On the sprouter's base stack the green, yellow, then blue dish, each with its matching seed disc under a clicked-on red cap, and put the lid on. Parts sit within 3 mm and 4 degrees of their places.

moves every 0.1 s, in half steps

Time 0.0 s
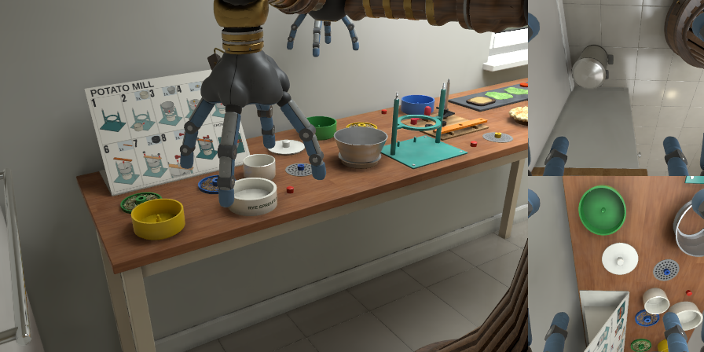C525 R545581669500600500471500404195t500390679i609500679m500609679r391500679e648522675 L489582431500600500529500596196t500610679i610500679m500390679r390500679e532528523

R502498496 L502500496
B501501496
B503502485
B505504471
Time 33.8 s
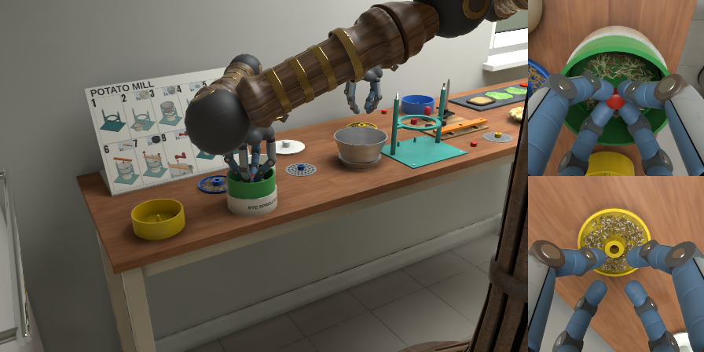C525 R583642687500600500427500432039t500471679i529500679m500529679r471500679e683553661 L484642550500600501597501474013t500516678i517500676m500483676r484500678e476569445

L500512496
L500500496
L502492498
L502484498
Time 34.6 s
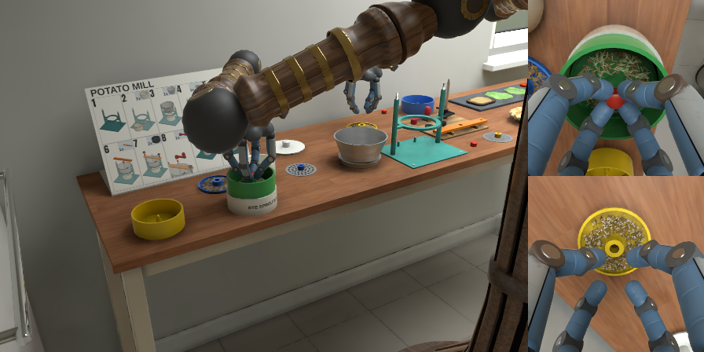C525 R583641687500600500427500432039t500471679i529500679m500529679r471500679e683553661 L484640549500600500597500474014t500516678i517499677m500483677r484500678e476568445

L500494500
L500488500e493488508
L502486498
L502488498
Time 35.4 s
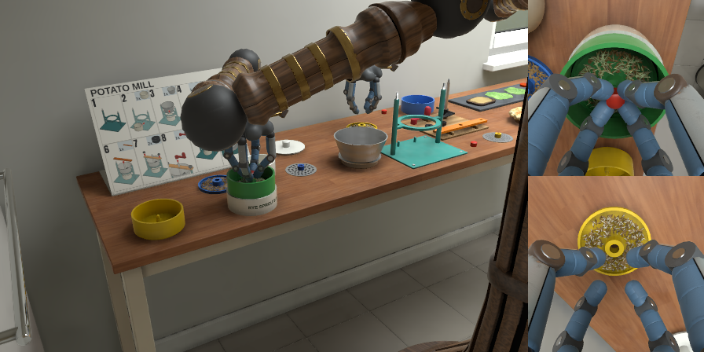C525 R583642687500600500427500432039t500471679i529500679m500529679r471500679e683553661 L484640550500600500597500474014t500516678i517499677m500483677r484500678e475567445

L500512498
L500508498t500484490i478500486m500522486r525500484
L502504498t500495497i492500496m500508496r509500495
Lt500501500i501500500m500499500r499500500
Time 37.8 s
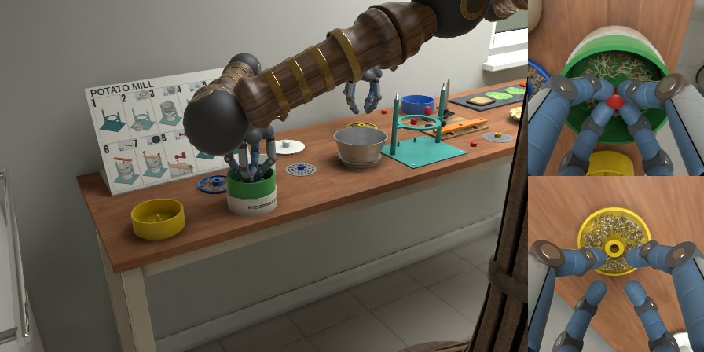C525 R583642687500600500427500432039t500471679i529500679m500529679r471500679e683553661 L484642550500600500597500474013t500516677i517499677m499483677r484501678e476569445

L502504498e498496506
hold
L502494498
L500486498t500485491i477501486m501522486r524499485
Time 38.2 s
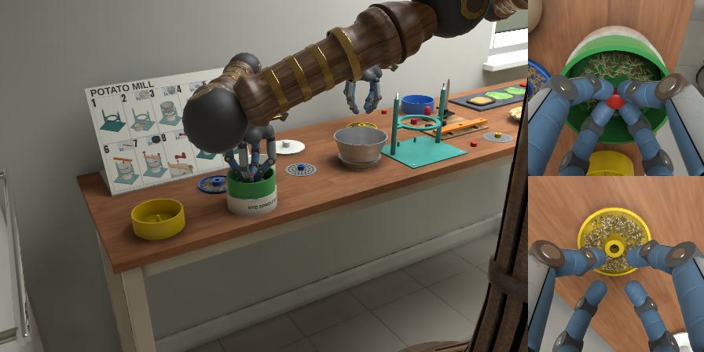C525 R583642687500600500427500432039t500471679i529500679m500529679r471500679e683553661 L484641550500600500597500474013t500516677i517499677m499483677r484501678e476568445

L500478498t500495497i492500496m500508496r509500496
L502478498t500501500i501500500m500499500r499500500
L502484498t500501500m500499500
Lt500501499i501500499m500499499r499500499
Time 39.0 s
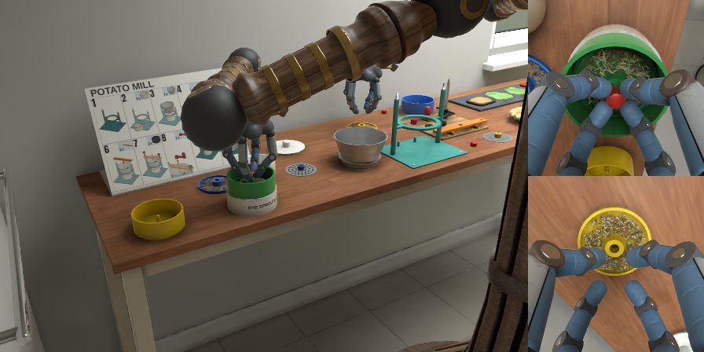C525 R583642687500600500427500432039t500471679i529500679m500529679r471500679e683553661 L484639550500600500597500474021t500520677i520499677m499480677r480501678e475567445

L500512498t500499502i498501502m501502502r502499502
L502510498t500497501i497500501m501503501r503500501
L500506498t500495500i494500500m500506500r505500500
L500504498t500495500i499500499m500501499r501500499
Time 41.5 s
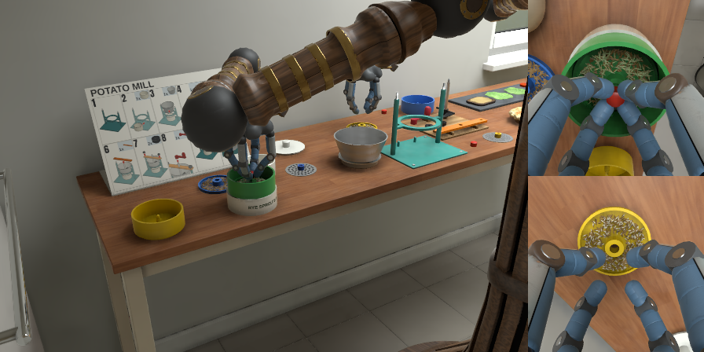C525 R583642687500600500427500432039t500471679i529500679m500529679r471500679e683553661 L484639549500600500597500474014t500516678i517500678m500483678r484500678e475567445

L502512498e498500506
L502510498
L502508498
L502508498
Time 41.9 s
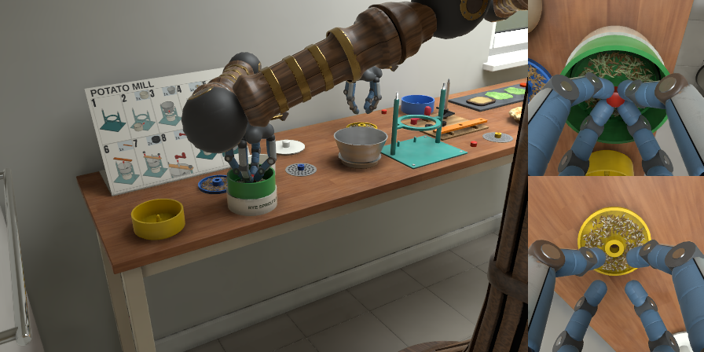C525 R583642687500600500427500432039t500471679i529500679m500529679r471500679e683553661 L484641550500600500597500474014t500516678i517500678m500483678r484500678e475568445

hold
L500504498i468499478
hold
L500502498500502500500
L500502498500508500500
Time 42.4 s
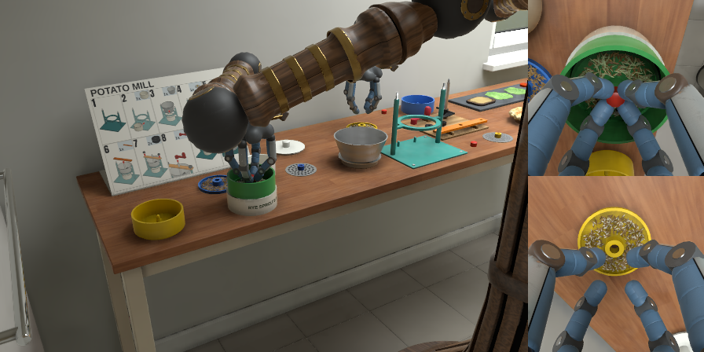C525 R583642687500600500427500432039t500471679i529500679m500529679r471500679e683553661 L484641550500600500596500474014t500516678i517500678m500483678r484500678e476568445

L500502498500516500500
L502502498500520500500
L502502498500520500500
L502502498500512500500
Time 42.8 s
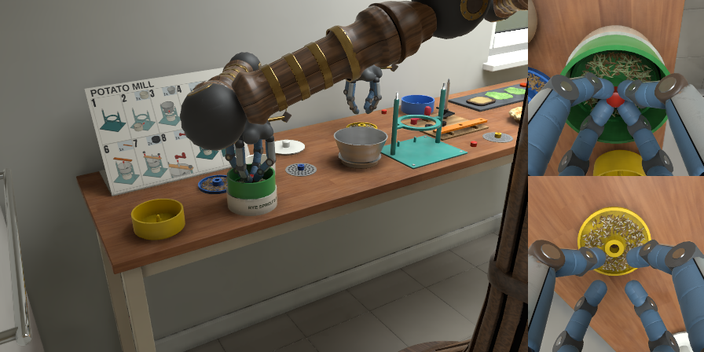C525 R583642687500600500427500432039t500471679i529500679m500529679r471500679e683553661 L484641550500600500592500461014t500516678i517500678m500483678r484500678e475566445

hold
hold
Lt500489494i483499491m500517491r517500491
L502500498t500499500i499500500m500501500r501500500
Lt500501500i501500500m500499500r499500500
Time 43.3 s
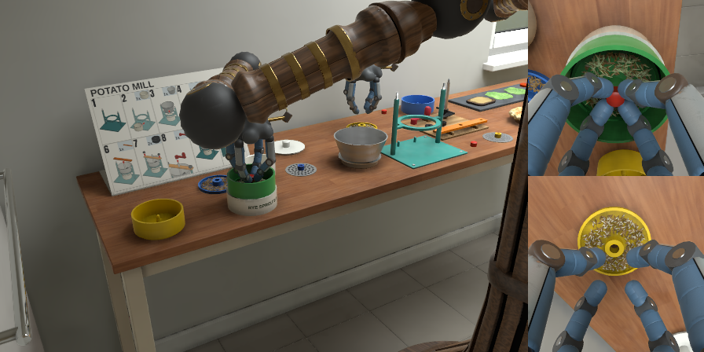C525 R583642687500600500427500432039t500471679i529500679m500529679r471500679e683553661 L484641550500600500591500459016t500517678i518500679m500481679r482500679e475566445

L500500498t500501499i501500499m500499499r499500499
L500498498t500502499i502500499m500499499r499500499
L502496498m500499499r499500499
L502492498m500499500r499500500
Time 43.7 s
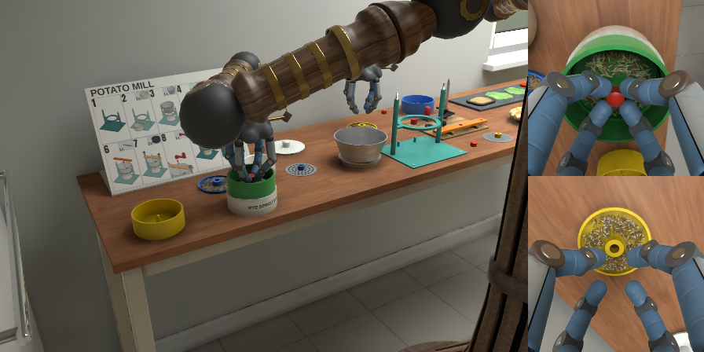C525 R583642687500600500427500432039t500471679i529500679m500529679r471500679e683553661 L484641550500600500591500459020t500520678i520500678m500480678r481500678e475566445

L502488498t500500501i499500501m500501501r501500501
L502484498t500498501i497500501m500503501r503500501
L500484498t500497501i496500500m500504500r504500500
L500488498t500496501i495500500m500505500r505500500
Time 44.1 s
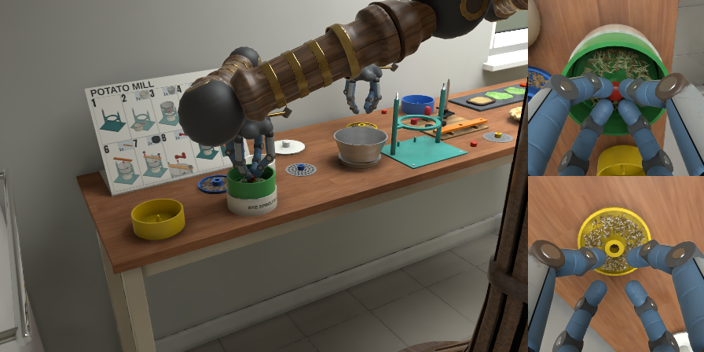C525 R583642687500600500427500432039t500471679i529500679m500529679r471500679e683553661 L484638549500600500591500459016t500517679i518500679m500482679r483500679e474565445

Lt500496500i495500500m500505500r505500500
Lt500495500i495500500m500505500r505500500
L502502498t500495500i494500500m500506500r506500500
L502506498t500495500i494500500m500506500r506500500
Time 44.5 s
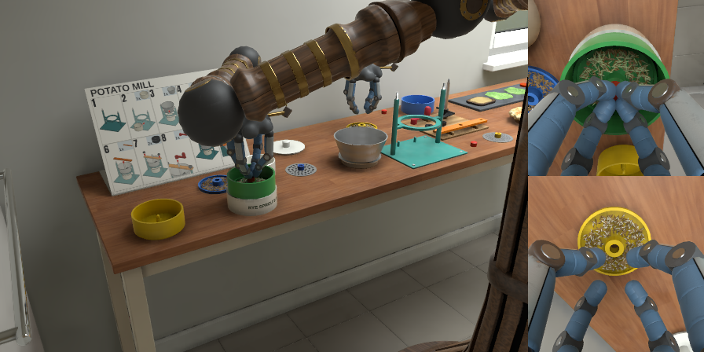C525 R583642687500600500427500432039t500471679i529500679m500529679r471500679e683553661 L484638549500600500591500459006t500512680i513500680m500487680r488500680e474565445

L502510498t500494499i494500499m500506499r507500499
L502516498t500497499i496500498m500504498r504500498e499502508
L502526498t500493496i490500494m500510494r511500494
L502532498r510500493
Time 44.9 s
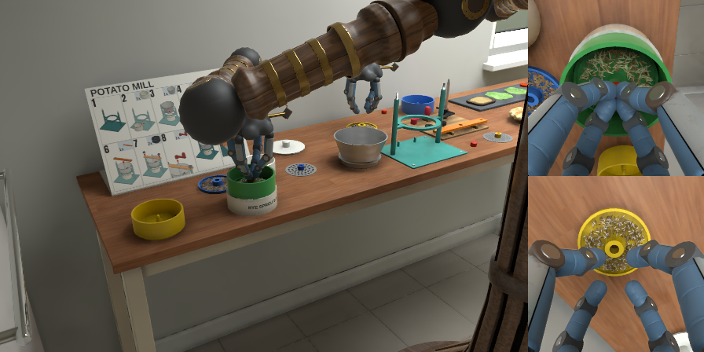C525 R583641687500600500427500432039t500471679i529500679m500529679r471500679e683553661 L484639550499600500591501459004t500512680i512500680m500488680r489500680e474564445

L502536498
L502536498r510500494
hold
L500536496
hold
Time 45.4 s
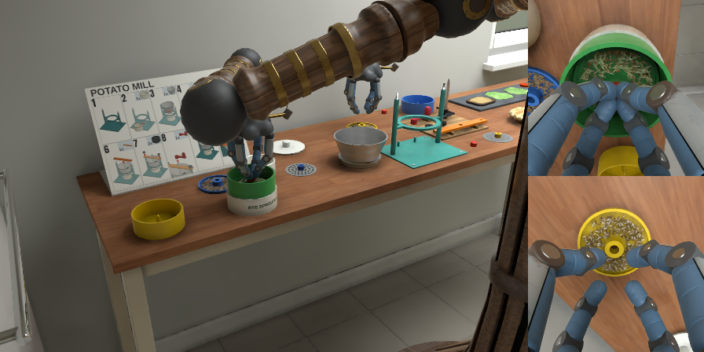C525 R583642687500600500427500432039t500471679i529500679m500529679r471500679e682554661 L484639550499600501591501459004t500512680i511501679m500489679r488500680e474565446

L500534496
L500524496
L502514496t500495497i493500496m500507496r508500496
L502504496t500498499i497500499m500503499r503500499
L500498496t500501500i501500500m500499500r499500500
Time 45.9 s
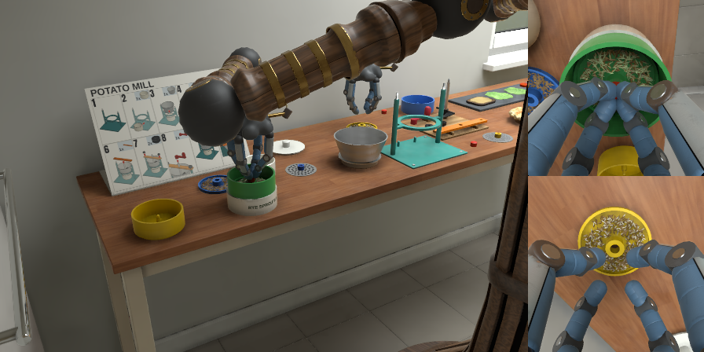C525 R583642687500600500427500432039t500471679i529500679m500529679r471500679e683554661 L484639550500600500591500459005t500512680i512501680m500488679r488500680e474565446

L502496496t500501500i501500500r499500500
Lt500502500i502500500m500498500r498500500
Lt500505499i505500499m500495499r495500499
L502500498t500510499i510500499m500489499r490500499
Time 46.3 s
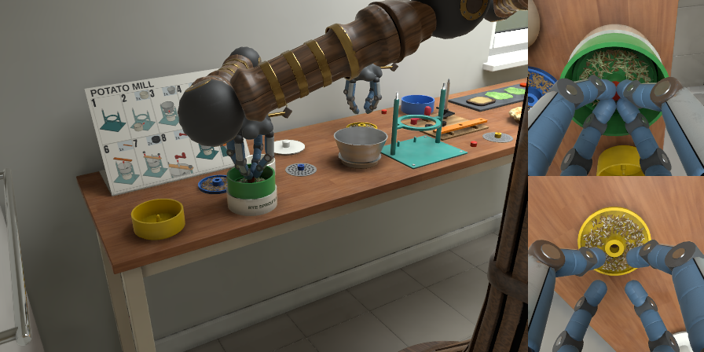C525 R583641687500600500427500432039t500471679i529500679m500529679r471500679e683553661 L484638549500600500591500459012t500516679i515500679m500485679r485500679e474565445

L500502500t500508499m500491499
L500506500m500494500
L502510498
L502512498t500497500i497500500m500502501r503500500
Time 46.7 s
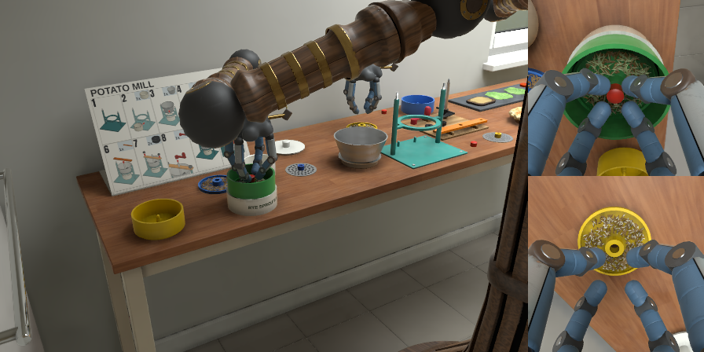C525 R583642687500600500427500432039t500471679i529500679m500529679r471500679e683553661 L484640550500600500591500459026t500523679i523500679m500477678r477500679e475565445

L500510498t500495500i495500500m500504501r505500500
L500506498t500495500m500505500r505500500
Lt500495500i495500500m500506500r506500500
Lt500500499i500499500m500501500r506500500
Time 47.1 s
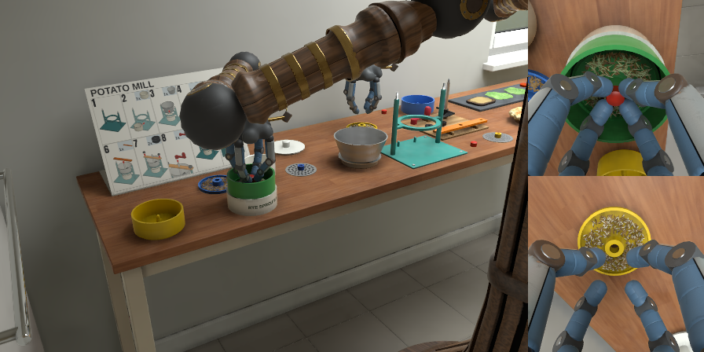C525 R583642687500600500427500432039t500471679i529500679m500529679r471500679e683553661 L484641550500600500591500459018t500518679i519500680m500481680r482500680e475566445

Lt500497498i495500497m500506497r505500497
L502498498t500491495i486500492m500514492r513500492
Lt500487493i480500488m500520488r518500488
L502494498t500490495i484500491m500516491r515499491
hold
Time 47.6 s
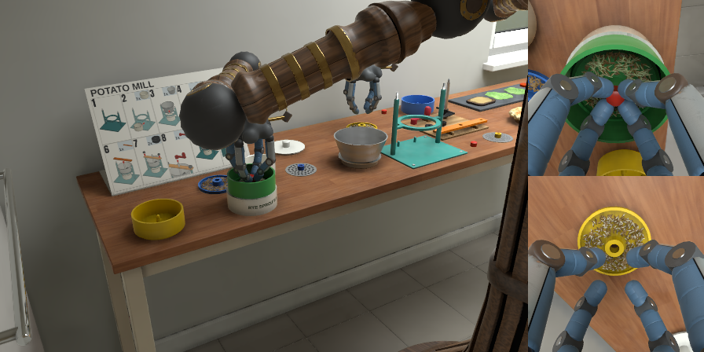C525 R583642687500600500427500432039t500471679i529500679m500529679r471500679e683553661 L484641550500600500591500459015t500517678i518500678m500482679r483500679e475566445

hold
hold
L500502498t500491495i486500492m500514492r514500492
L500504500t500493496i489500494m500511494r510500494
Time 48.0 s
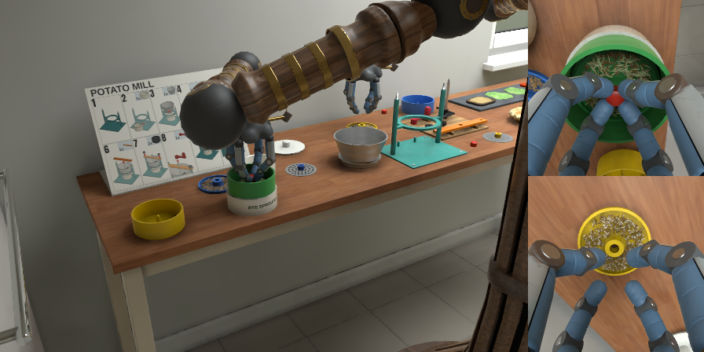C525 R583642687500600500427500432039t500471679i529500679m500529679r471500679e683553661 L484641549500600500591500459015t500517678i518501678m500482679r483500679e475566445

Lt500498499i496500498m500504498r503500498
Lt500501500i501500500m500499500r499500500
Lt500501500i501500500m500499500r499500500
L500496498t500502500i502500500m500498500r499500500e496492506
L502490498t500502500i502500500m500498500r498500500
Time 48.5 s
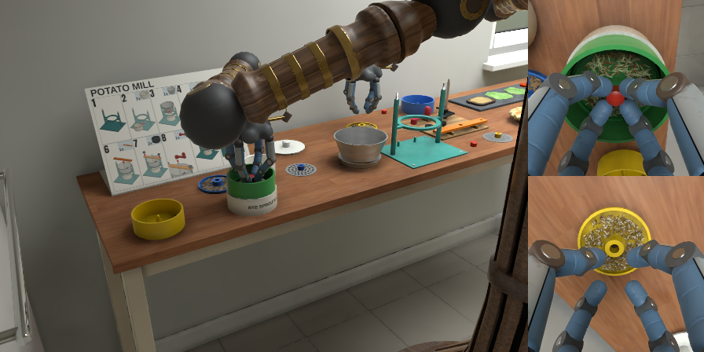C525 R583642687500600500427500432039t500471679i529500679m500529679r471500679e683553661 L484641550500600500591500459020t500519679i520501679m500480679r481500679e475566445

L502482496t500506500i506500500m500495500r494500500
L502464496t500507500i506500500m500493500r492500500
L498450496t500502500i501500500m500498500r497500500
L483448491t500505500i505500500m500495500r495500500
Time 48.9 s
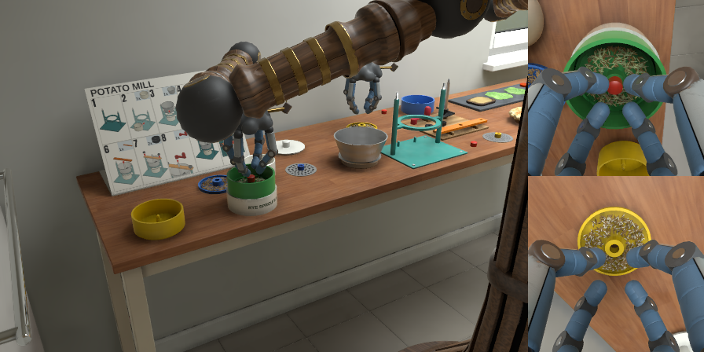C525 R583642687500600500427500432039t500471679i529500679m500529679r471500679e683553661 L484634549500600500591500459031t500525679i525501679m500475679r475500679e474562445

L465452482t500509500i510500500m500491500r491500500
L448464472t500515500i515499500m500485500r485500500e495466480
L434480465t500517500i518499500m500482500r482500500
L428490463t500517500i518500500m500481500r481500500
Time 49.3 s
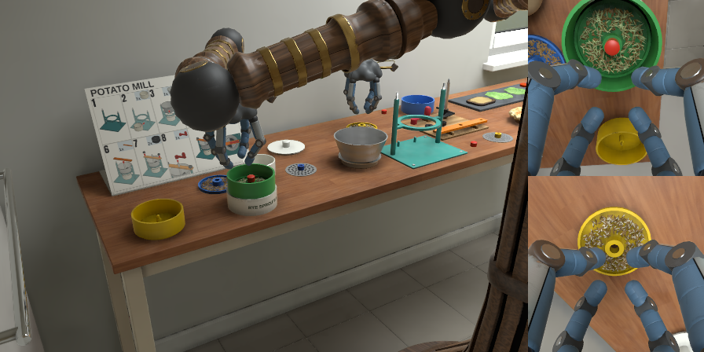C525 R583642687500600500427500432039t500471679i529500679m500529679r471500679e683553661 L473626544500600500591500459059t500540679i538500679m500462679r462500679e473556439

L426496465t500517500i519500500m500481500r481500500
L426500465t500517500i519500500m500481500r481500500e503486480
L428502463t500517500i519500500m500482500r482500500
L428504463t500517500i518500500m500482500r482500500
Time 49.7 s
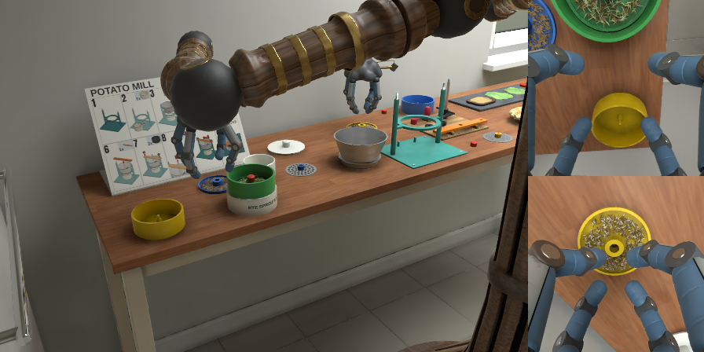C525 R583642687500600500427500432039t500471679i529500679m500529679r471500679e683553661 L456626536501600500591499459104t500562679i561500679m500439679r439500679e475554433

L428508463t500517500i518500500m500482500r482500500
L428510463t500516500i516500500m500483500r483500500e500494494
L430514465e498492500
L432518465
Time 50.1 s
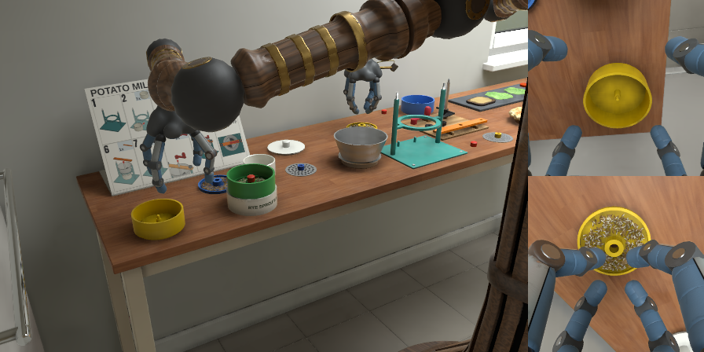C525 R583642687500600500427500432039t500471679i529500679m500529679r471500679e683553661 L439629528501600500591499459144t500582679i581500679m500419679r419500679e476553430

L436524468
L450530474
L465534480
L481528489
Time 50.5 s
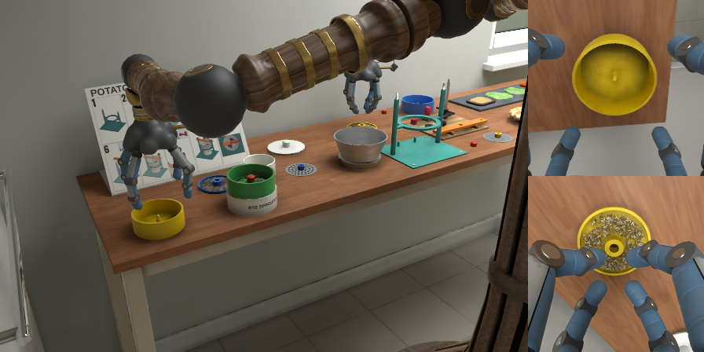C525 R583642687500600500427500432039t500471679i529500679m500529679r471500679e683553661 L427636522501600500591499459147t500583679i582500679m500417679r417500679e477556430

L494518496
L502508500
hold
hold
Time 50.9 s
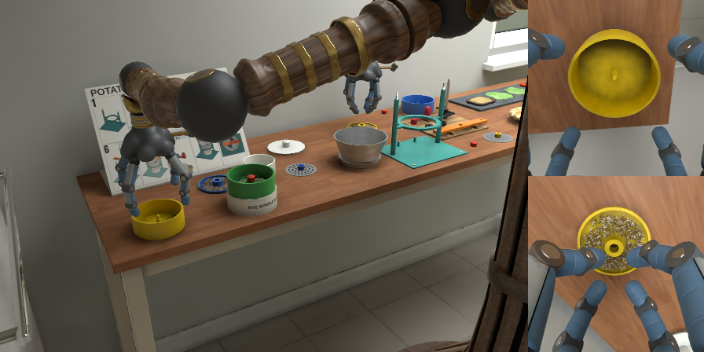C525 R583642687500600500427500432039t500471679i529500679m500529679r471500679e683553661 L426639522500600500591500459147t500583679i582500679m500417679r417500679e477557430

hold
R504510500 L500506500e495496510
R506522500 L500516500
R506538502 L500530500
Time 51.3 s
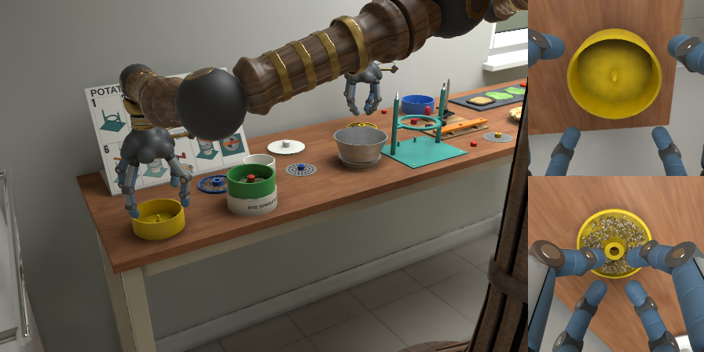C525 R583644687500600500427500432039t500471679i529500679m500529679r471500679e683555661 L426640522500600500591500459147t500583679i582500679m500417679r417500679e477557431

R506550502 L500544502
R504550500 L500548500
R502542500t500503500i497500500m500497500r503500500 L502544500t500494500i497500500m500502500r502500500
R502526500t500506500i495500500m500494500r505500500e488510499 L502530498t500492500i495500500m500504500r505500500
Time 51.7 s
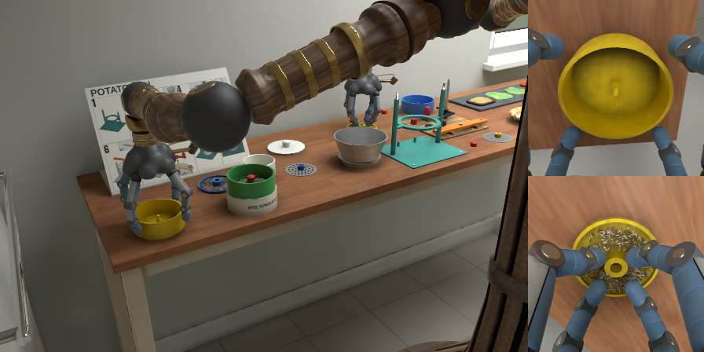C525 R584655688500600499427500432038t500471679i529500679m500529679r471500679e682561659 L425651522500600500591500459145t500582679i582500679m500417679r417500679e478563433

R504514498i495500500r506500500 L502516498i495500500
R504506498t500506500i494500500m500494500r506500500 L502506498t500498500i495500500m500504500r505500500
Rt500505500i494500500m500494500r506500500 Li495500500m500504500r505500500
R502504498t500505500i494500500m500494500r506500500 Li495500500m500504500r505500500
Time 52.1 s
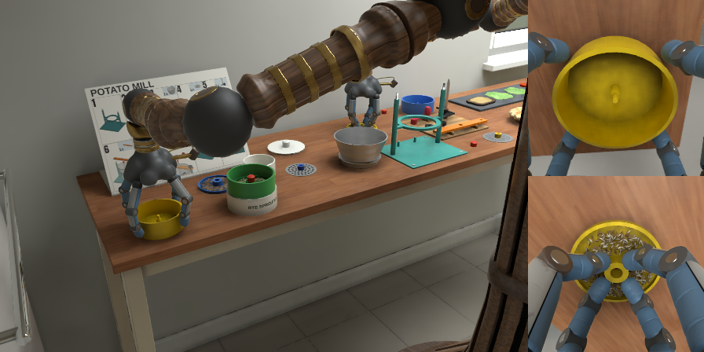C525 R584656688500600500427500432025t500478679i523500679m500522680r478500679e682561659 L425653522500600500591500459135t500576679i576500679m500422679r423500679e478564433

Rt500500499i500500499m500499499r506500499 Lt500499500i495500500m500504500r505500500
Rt500506497i493500496m501493496r507500496 Lt500495500i495500500m500505500r505500500
Rt500510494i486500492m500486492r512500492 Li495500500m500505500r505500500
Rt500514493i479500489m500481490r517500490 Lt500496500i500500501m500505500r500499500
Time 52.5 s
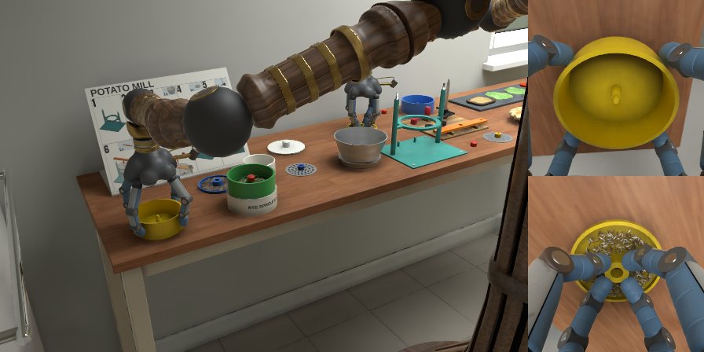C525 R584657688500600500427500432022t500480679i522500679m500521679r481500678e682561659 L425653522500600500591500459126t500572679i572500679m500427679r427500679e478564433

Ri480500490 Lt500501500m500505500
Lt500496499i493500499m500506499r507500499
Rt500512494i482500490 Lt500490499i485500498m500513499r515500499
Lt500485499i479500497m500518498r521500498
Lt500486499m500518498
L504496500
Lr519501497
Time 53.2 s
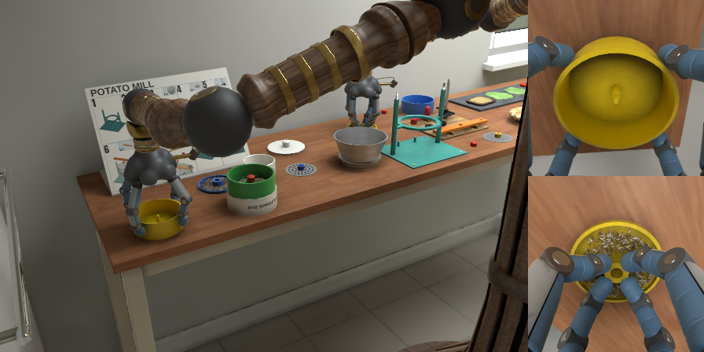C525 R584657688500600500427500432021t500480679i521500679m500520679r481500678e681561659 L426653522500600500591500459122t500571679i570500679m500429679r429500679e478564433

L502496500
hold
hold
R502490498 L502486500e494486506
R498476496 L504470500
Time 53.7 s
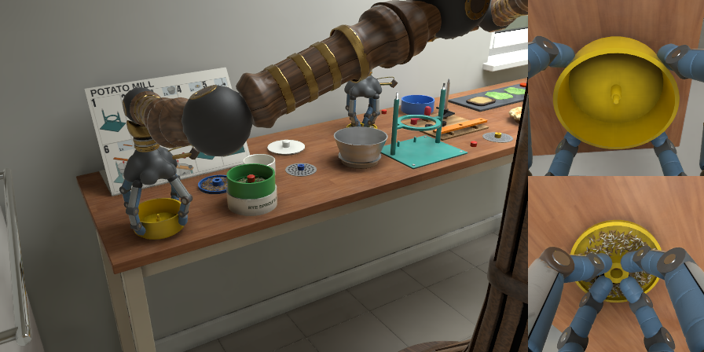C525 R584656688500600500427500432021t500480679i521500679m499520679r481500678e682561659 L425652522500600500591500459122t500571679i570500679m500429679r429500679e478563433

R479458483 L514446503
R458448465 L526428508
R443448450e453480511 L541424517e490468499
R432456439e441484510 L558430526e490470503
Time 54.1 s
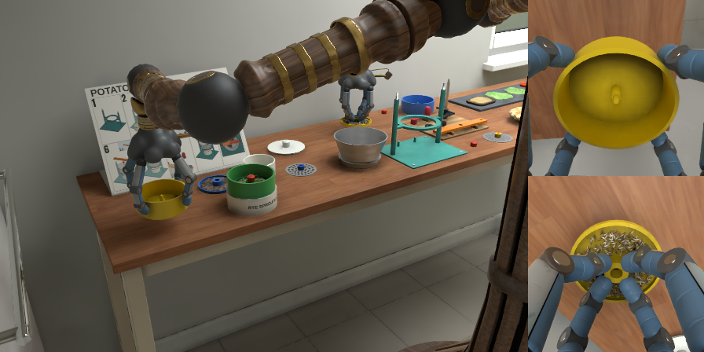C525 R575646681500600500427500432021t500480679i521500678m499520679r481499678e677557661 L431638524500600500591500460122t500571679i570500679m500429679r429500679e477557430

R428464435e435490508 L570438533e489476509
R433468431e435492506 L580446538r519502497e491484513
R435468427e436494502 L584452538e489488519
R437468426e434496499 L588458538e488492525
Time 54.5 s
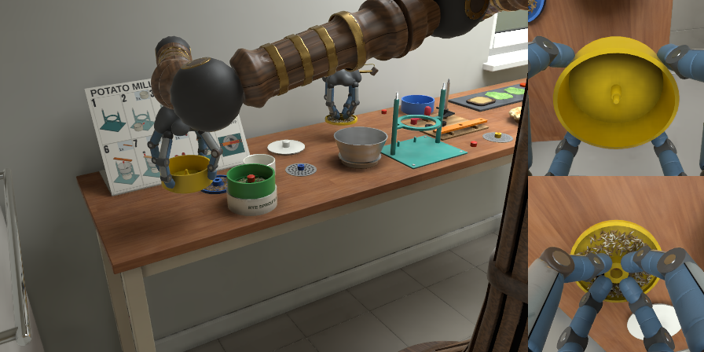C525 R559639665500600500426500432021t500480679i521500678m499520679r481499678e663554662 L447626532499600500591501460122t500571679i570500679m500429679r429500679e475552431

R439472424e432496497 L589464540e488496531
R439474422e430496495 L589468540e487498537
R439474422e428496493 L589474540e487500541
R443474420e429496489 L589480542e487504545
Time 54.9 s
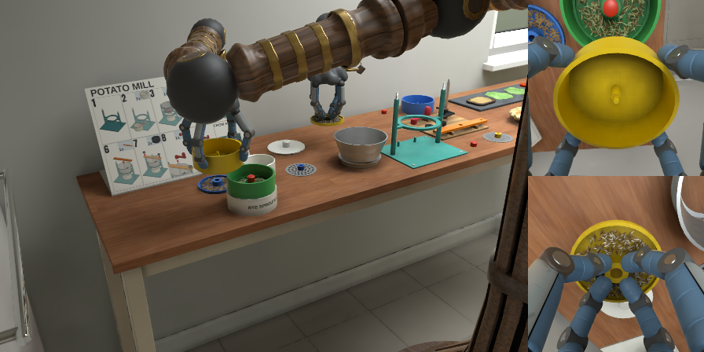C525 R545633648500600500426500432021t500480679i521500678m499520679r481499678e648553661 L467619541499600500591501460122t500571679i570500679m500429679r429500679e473551437

R445474418e429496487 L584492538e489510547
R445474418e427496483 L572508531e491514543
R446476416i482498490m502482490r516501491e425496481 L547518519e498520532
R446476414e425496477 L521520509e501518516
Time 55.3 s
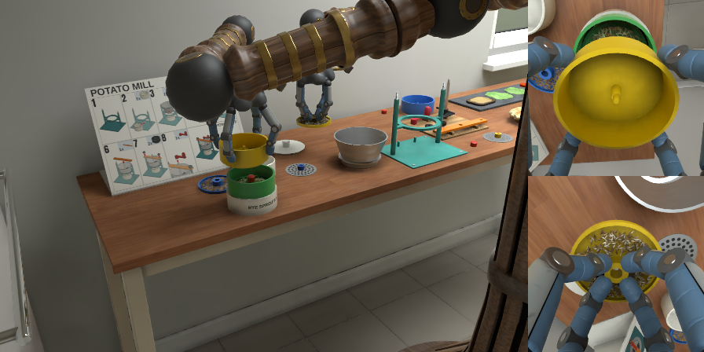C525 R532627629500600500426500432021t500480679i521500678m499520679r481499678e632551658 L481621548500600500591500460122t500571679i570500679m500429679r429500679e471554445

R448476414e426494475 L508514503
R450476414 Li481502498r519503498
R453478421
R461482429
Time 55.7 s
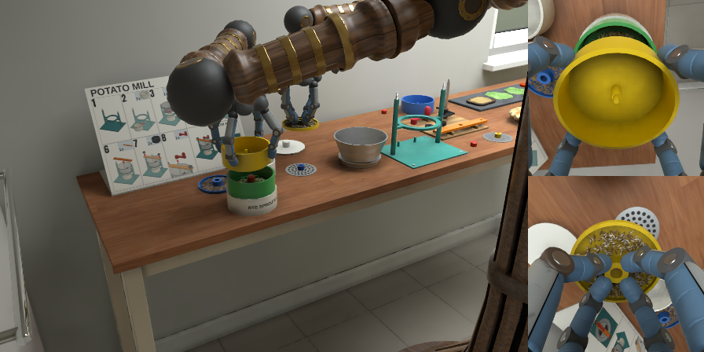C525 R520623610500600500427500432021t500480679i521500678m499520679r481499678e616550651 L482623549500600500591500459122t500571679i570500679m500430679r429500679e471555445

R473486448
R484490469e473494486
R495494488
hold
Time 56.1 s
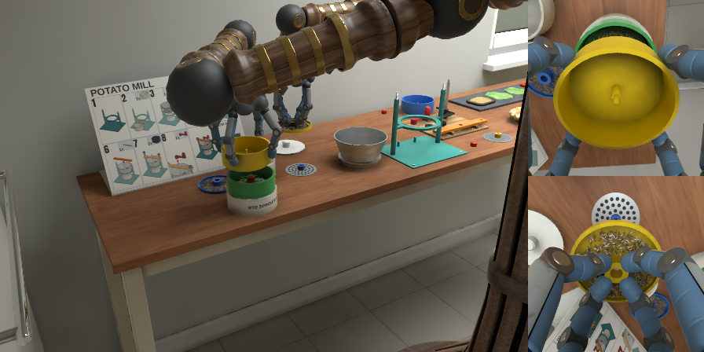C525 R515621602500600500426500432021t500480679i521500678m499520679r481499678e609549648 L482623549500600500591500459122t500571679i570500679m500430679r429501679e471555445

hold
hold
hold
R504498500
R506500500
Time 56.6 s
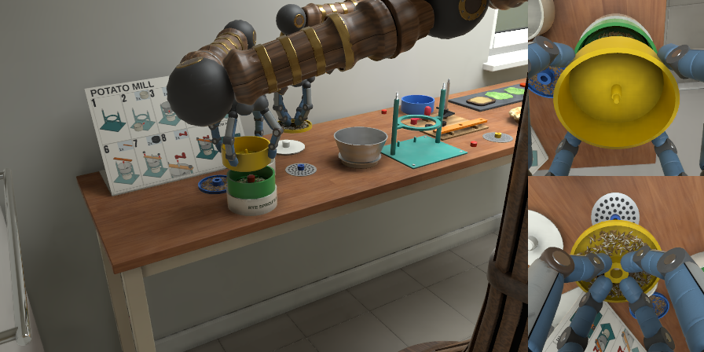C525 R515621602500600500427500432021t500480679i521500678m499520679r481499678e610549648 L482623549500600500591500459122t500571679i570500679m500430679r429501679e472555445

hold
R504498500
Ri482497490m503483490r516502491
hold
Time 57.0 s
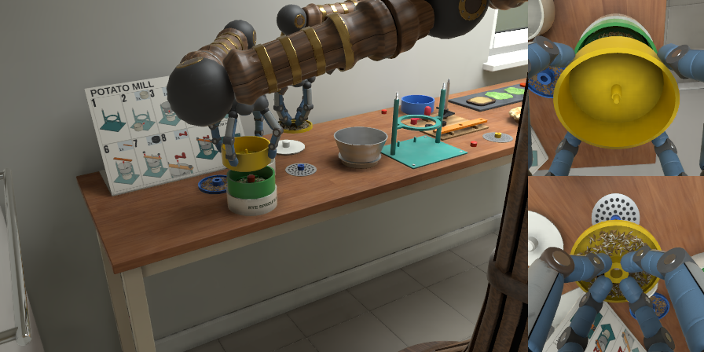C525 R516621603500600500427500432021t500480679i521500678m500520679r481500678e610549648 L482623549500600500591500459122t500571679i570500679m500430679r429501679e471555445

L506502500
L512512503
L514522505
L512532505
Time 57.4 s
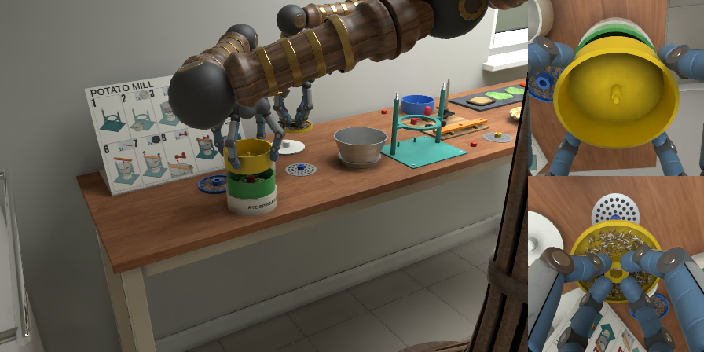C525 R516621602500600500427500432021t500480679i521499679m500520678r481500678e610549648 L483626550500600500591500459122t500571679i570500679m500430679r429501679e472557446

L508532503
L504522500
Rt501513493i482498491m501483491 L504514498
L504510498
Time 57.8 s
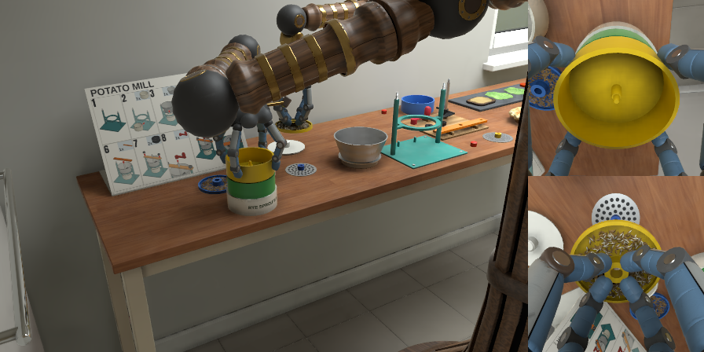C525 R515621603500600500427500432021t500480679i521499679m500520678r481500678e610549648 L484632550500600500591500459122t500571679i570500679m500430679r429501679e473561446

L502506500
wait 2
Lt500490499i486502499m500513499r515502499
L502498500t500497500i495501500m500504500r505501500
Lt500501500i501500500m500499500r499500500
Rt501513493i482499490r515500492 L504496500t500501500i501500500m500499500r499500500
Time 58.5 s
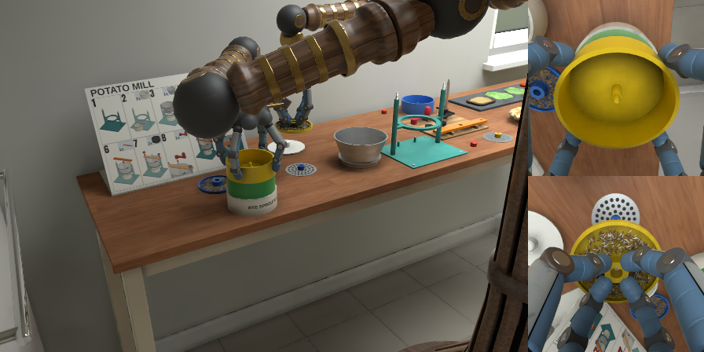C525 R516621603500600500427500432021t500480679i521499679m500520679r481500678e610549648 L484632550500600500591500459124t500572679i571500679m500429679r428501679e473561446

L504486498t500501500i502500500m500498500r498500500
L502472498t500502500i502500500m500498500r498500500e494482506
L502448498t500505500i506500500m500494500r495500500e489468507
R502496498 L504430494t500497500i497500500m500503500r503499500e490464503
